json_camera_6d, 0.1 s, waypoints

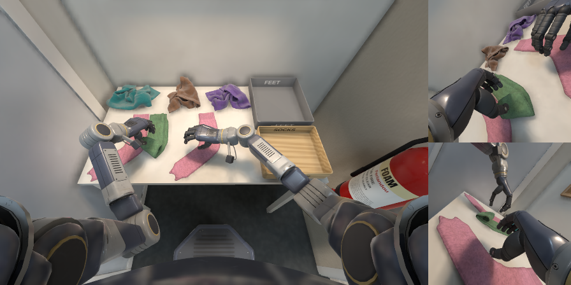R -90 7 754, -56 34 76, -80 -45 -40, 50, tips 15 14 125, 21 79 126, 4 79 125, -13 80 122, -27 82 110. L -280 -25 739, 4 41 91, -37 85 -37, 42, tips 15 -18 124, 21 -75 125, 4 -76 125, -13 -76 122, -28 -78 109. Base. Head 0 58. Camera 1509, 0 -53 -85
{"right": {"position": [-0.090, 0.007, 0.754], "rotation": [-0.206, 0.829, -0.520, -0.803, -0.447, -0.395], "gripper": 0.050, "thumb": [0.015, 0.014, 0.125], "index": [0.021, 0.079, 0.126], "middle": [0.004, 0.079, 0.125], "ring": [-0.013, 0.080, 0.122], "little": [-0.027, 0.082, 0.110]}, "left": {"position": [-0.280, -0.025, 0.739], "rotation": [0.927, 0.323, -0.193, -0.374, 0.851, -0.370], "gripper": 0.042, "thumb": [0.015, -0.018, 0.124], "index": [0.021, -0.075, 0.125], "middle": [0.004, -0.076, 0.125], "ring": [-0.013, -0.076, 0.122], "little": [-0.028, -0.078, 0.109]}, "base": [0.000, 0.000, 0.000], "head": [-0.001, 1.012]}

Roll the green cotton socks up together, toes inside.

{"right": {"position": [-0.089, 0.008, 0.753], "rotation": [-0.206, 0.829, -0.520, -0.803, -0.447, -0.395], "gripper": 0.050, "thumb": [0.015, 0.014, 0.125], "index": [0.021, 0.079, 0.126], "middle": [0.004, 0.080, 0.125], "ring": [-0.013, 0.080, 0.122], "little": [-0.028, 0.081, 0.110]}, "left": {"position": [-0.291, 0.002, 0.746], "rotation": [0.867, 0.423, -0.263, -0.492, 0.810, -0.320], "gripper": 0.042, "thumb": [0.015, -0.018, 0.124], "index": [0.021, -0.076, 0.125], "middle": [0.004, -0.075, 0.125], "ring": [-0.013, -0.076, 0.122], "little": [-0.028, -0.078, 0.109]}, "base": [0.001, 0.000, 0.000], "head": [0.002, 1.010]}
